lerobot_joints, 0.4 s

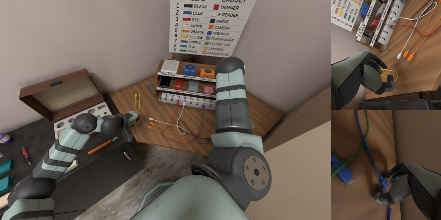R joints 115 39 -45 99 13 -21 73, 125 -618 800, -20 20 -96, -72 -69 1, 16, tips 14 20 90, 14 59 91, 6 37 62, -9 33 55. L joints 66 12 117 96 66 34 -98, 483 -100 901, 18 -4 -98, -42 90 -12, 11, tips 14 -22 91, 14 -56 92, 6 -36 62, -9 -34 55. Torso joints 710. Base. Head -35 52. Camera 116 -45 1437, 51 -35 -78, -57 -82 0
{"right_j1.pos": 114.9, "right_j2.pos": 39.3, "right_j3.pos": -45.2, "right_j4.pos": 98.8, "right_j5.pos": 12.9, "right_j6.pos": -21.2, "right_j7.pos": 72.6, "right_grip.pos": 20, "right_thumb_x.pos": 14.0, "right_thumb_y.pos": 19.7, "right_thumb_z.pos": 90.1, "right_index_x.pos": 14.0, "right_index_y.pos": 59.5, "right_index_z.pos": 91.1, "right_middle_x.pos": 5.5, "right_middle_y.pos": 36.8, "right_middle_z.pos": 62.0, "right_ring_x.pos": -8.8, "right_ring_y.pos": 33.3, "right_ring_z.pos": 55.0, "left_j1.pos": 66.1, "left_j2.pos": 12.2, "left_j3.pos": 117.5, "left_j4.pos": 96.0, "left_j5.pos": 65.8, "left_j6.pos": 33.5, "left_j7.pos": -98.4, "left_grip.pos": 14, "left_thumb_x.pos": 14.4, "left_thumb_y.pos": -22.4, "left_thumb_z.pos": 90.6, "left_index_x.pos": 14.4, "left_index_y.pos": -56.1, "left_index_z.pos": 92.0, "left_middle_x.pos": 5.5, "left_middle_y.pos": -36.4, "left_middle_z.pos": 61.9, "left_ring_x.pos": -8.6, "left_ring_y.pos": -33.7, "left_ring_z.pos": 55.2, "t1.pos": 710.3, "forward.pos": 0.0, "left.pos": 0.0, "turn_left.pos": 0.0, "pan.pos": -34.7, "tilt.pos": 51.5}

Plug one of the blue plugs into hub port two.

{"right_j1.pos": 106.3, "right_j2.pos": 39.2, "right_j3.pos": -42.5, "right_j4.pos": 87.0, "right_j5.pos": 13.1, "right_j6.pos": -39.2, "right_j7.pos": 65.2, "right_grip.pos": 19, "right_thumb_x.pos": 14.0, "right_thumb_y.pos": 20.0, "right_thumb_z.pos": 90.2, "right_index_x.pos": 13.9, "right_index_y.pos": 57.7, "right_index_z.pos": 91.2, "right_middle_x.pos": 5.6, "right_middle_y.pos": 36.8, "right_middle_z.pos": 62.0, "right_ring_x.pos": -8.8, "right_ring_y.pos": 33.7, "right_ring_z.pos": 54.7, "left_j1.pos": 66.1, "left_j2.pos": 12.3, "left_j3.pos": 117.5, "left_j4.pos": 96.2, "left_j5.pos": 65.9, "left_j6.pos": 33.5, "left_j7.pos": -98.3, "left_grip.pos": 15, "left_thumb_x.pos": 14.5, "left_thumb_y.pos": -22.1, "left_thumb_z.pos": 90.5, "left_index_x.pos": 14.4, "left_index_y.pos": -56.1, "left_index_z.pos": 92.0, "left_middle_x.pos": 5.5, "left_middle_y.pos": -36.6, "left_middle_z.pos": 61.1, "left_ring_x.pos": -8.6, "left_ring_y.pos": -33.7, "left_ring_z.pos": 55.3, "t1.pos": 710.3, "forward.pos": 0.2, "left.pos": -0.1, "turn_left.pos": 0.0, "pan.pos": -34.6, "tilt.pos": 51.5}
